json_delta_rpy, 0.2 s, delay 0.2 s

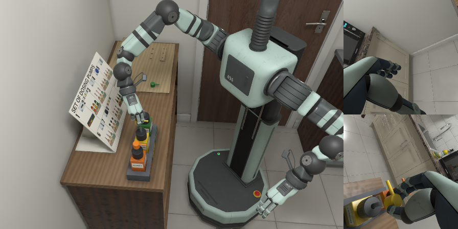R 537 -116 235, 0 1 -100, 18 98 1, 19, tips 12 23 104, 20 54 105, 5 55 105, -8 36 47. L 341 419 192, 1 1 -100, -100 5 -1, 81, tips 13 10 103, 18 -89 104, 3 -89 105, -11 -90 102. Base. Camera 849 584 1067, -38 -57 -73, -83 56 0

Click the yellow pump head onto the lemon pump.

{"right": {"position": {"x": -1.1, "y": 0.2, "z": -12.2}, "rotation": {"roll": 0.2, "pitch": 0.1, "yaw": -0.3}, "grip": 0.05, "thumb": {"thumb_x": 1.2, "thumb_y": -1.0, "thumb_z": -0.1}, "index": {"index_x": 0.7, "index_y": 1.0, "index_z": 0.0}}}
